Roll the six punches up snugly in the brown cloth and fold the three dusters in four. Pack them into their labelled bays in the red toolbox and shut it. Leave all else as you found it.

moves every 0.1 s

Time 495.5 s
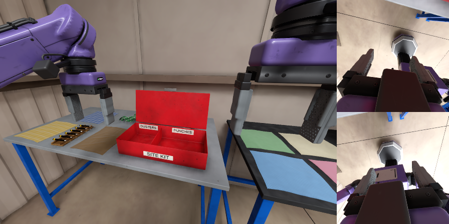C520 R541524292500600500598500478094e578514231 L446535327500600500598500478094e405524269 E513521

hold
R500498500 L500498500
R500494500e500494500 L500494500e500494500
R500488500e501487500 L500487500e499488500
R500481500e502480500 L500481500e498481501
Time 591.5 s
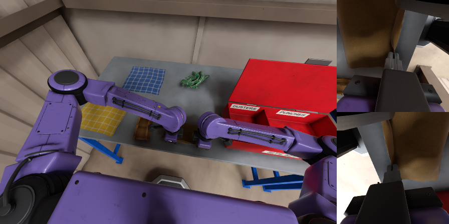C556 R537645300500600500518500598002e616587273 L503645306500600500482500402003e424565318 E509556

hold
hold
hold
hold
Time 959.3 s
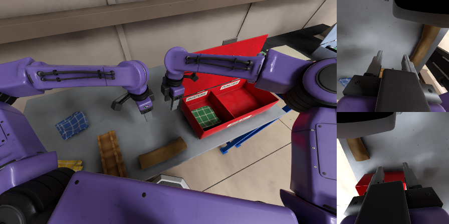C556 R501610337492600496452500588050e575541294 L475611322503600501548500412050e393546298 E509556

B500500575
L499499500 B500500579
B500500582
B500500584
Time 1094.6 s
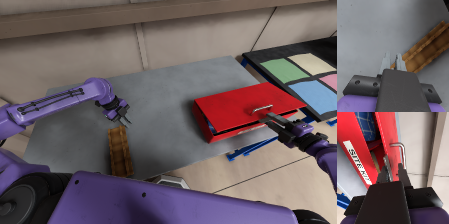C556 R607611320472536589490407534027e611605189 L451629319529594482448499415016e372570275 E509556

R500510498503500501500e496500494
R500511498503500501500e495501494
R500510498503500501500e495501495
R500509498503500501500e496500496
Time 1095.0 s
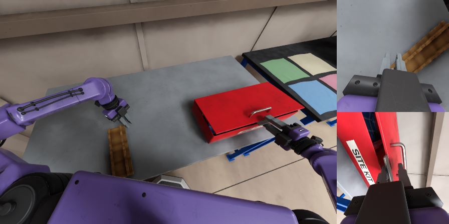C556 R607614319472532591491405530027e609605187 L451629319529594482448499415016e372570275 E509556

R500508499e498499497
R500507499502500501500e498499497
R500507499502500500500e499499498
R500507499502500501500e499499497
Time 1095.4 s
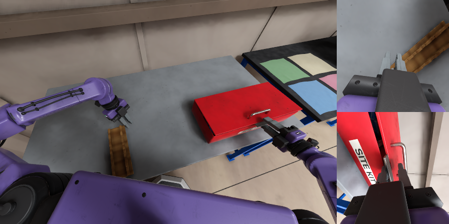C556 R607617319472529591491404528027e608605186 L451629319529594482448499415016e372570275 E509556

R500506499502500501500e499499498
R500505499e499498498
R500505499501500500500e500497499
R500504500501500500500e502497499
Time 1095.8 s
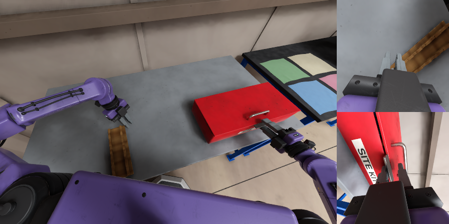C556 R607620318472527592492404526027e608605185 L451629319529594482448499415016e372570275 E509556

R500504500e501499499
R500503500501500500500e500501500
R500503500
R500503500e501498499
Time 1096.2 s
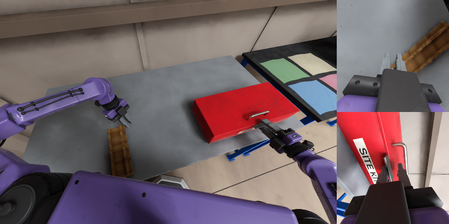C556 R607621319472526592492404525027e608604185 L451629319529594482448499415016e372570275 E509556

R500503500e503495499
R500503500e503494499
R500503499e501497499
Re500499499
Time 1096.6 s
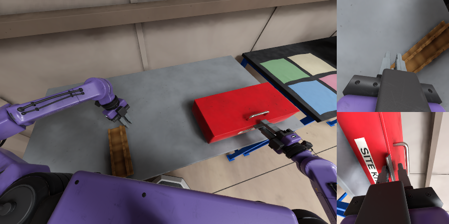C556 R607622318472526592492404525027e609603185 L451629319529594482448499415016e372570275 E509556

hold
R500500500
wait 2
R500500499501500500540 L500499500500500500540
R501500497501500500540 L500498500500500500540
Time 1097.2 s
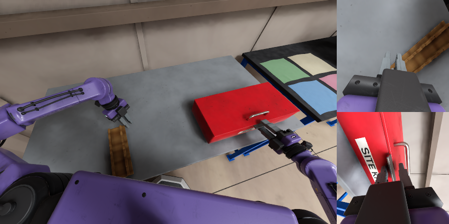C556 R607622318472526592492403525046e609603185 L451629319529594482448499415017e372570275 E509556

R502499493500500500540 L500495500500500500540
R503498490500500500527 L500493500500500500540
R504498487 L500489500500500500537
R504497486e492495489 L500487499
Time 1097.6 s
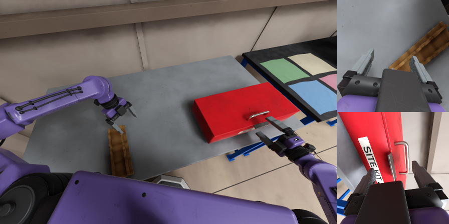C556 R608622316472526592492403525094e606604182 L451627319529594482448499415094e372570275 E509556

R504496485e495489488 L500485500
R505494484 L500484500
R505492484 L500481500
R505490484499500500500e493489488 L500479500
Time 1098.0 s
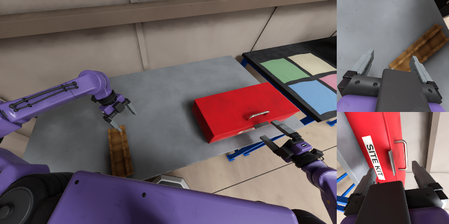C556 R610620309472526592492403525094e603601178 L451621319529594482448500415094e372568274 E509556

R505486483497500500500e499477487 L500476500
R505482483495500499500e502469487 L500474500
R504478485493500498500e502470489 L500474500
R504476487492500497500e502471491 L500475500
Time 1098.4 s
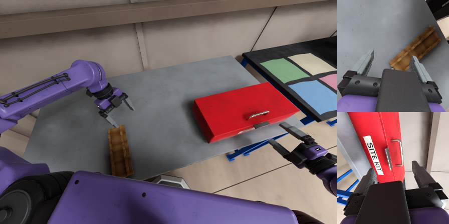C556 R612614303473531591491405530094e603591173 L451611319529594482448500415094e372567274 E509556

R504475488491499497500 L500476500
R503475489491499497500 L500477500
R503477490492500498500 L500479500
R502481492494500498500 L500483500
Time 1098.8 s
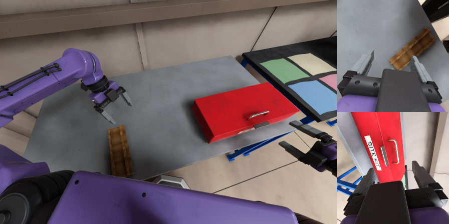C556 R613605299474542587488409541094e604581171 L451603319529594482448499415094e372565275 E509556

R501486495495500499500 L500487500
R501491497 L501492500
hold
R501498499500500500500 L500498500
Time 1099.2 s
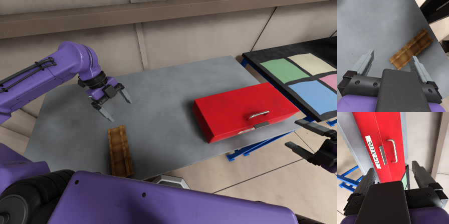C556 R614601297474547585487412545094e604578170 L451599319529594482448499415094e373564276 E509556

hold
R500500500
hold
hold
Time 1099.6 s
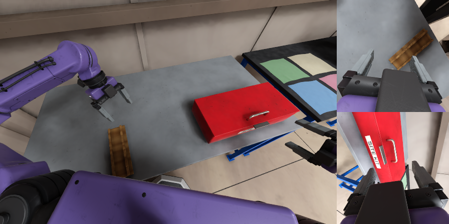C556 R614601297474547585486412545094e604578170 L451599319529594482448499415094e373564276 E509556

hold
hold
hold
hold
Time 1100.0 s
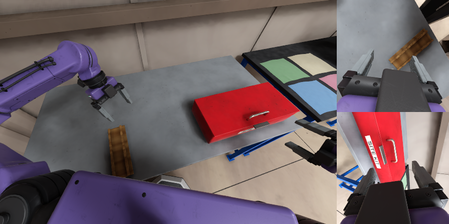C556 R614601297474547585487412545094e604578170 L451599319529594482448499415094e373564276 E509556

hold
hold
hold
hold
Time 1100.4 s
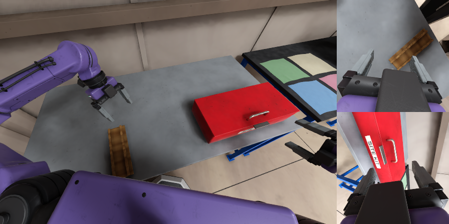C556 R614601297474547585486412545094e604578170 L451599319529594482448499415094e373564276 E509556

done
